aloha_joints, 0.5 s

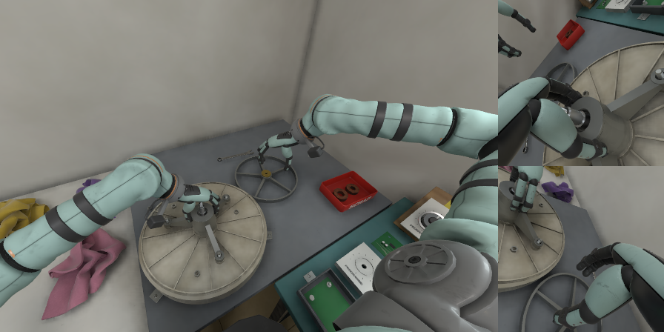R joints 37 100 -33 120 112 -53 14, 431 -325 192, 0 0 -100, 82 58 0, 59, tips 13 3 105, 20 75 105, 6 75 105. L joints 69 22 -57 92 99 -78 5, 422 -99 110, -1 0 -100, 2 100 0, 54, tips 13 -5 105, 20 -72 106, 4 -71 106. Torso joints 277. Base. Head -30 38. Camera 116 -45 561, 62 -39 -68, -49 -87 4
[1.203, 0.385, -0.990, 1.598, 1.730, -1.360, 0.084, 0.67, 0.013, -0.005, 0.105, 0.020, -0.072, 0.106, 0.004, -0.071, 0.106, 0.646, 1.739, -0.571, 2.102, 1.955, -0.930, 0.249, 0.73, 0.013, 0.003, 0.105, 0.020, 0.075, 0.105, 0.006, 0.075, 0.105, 0.277, 0.000, 0.000, 0.000, -0.517, 0.666]

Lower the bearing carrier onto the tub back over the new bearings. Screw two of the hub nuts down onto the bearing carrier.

[1.206, 0.385, -0.990, 1.598, 1.732, -1.362, 0.087, 0.93, 0.013, 0.006, 0.104, 0.020, -0.085, 0.106, 0.005, -0.084, 0.106, 0.646, 1.739, -0.571, 2.102, 1.955, -0.930, 0.249, 0.74, 0.013, 0.002, 0.105, 0.020, 0.075, 0.105, 0.006, 0.075, 0.105, 0.277, 0.000, 0.000, 0.000, -0.519, 0.665]
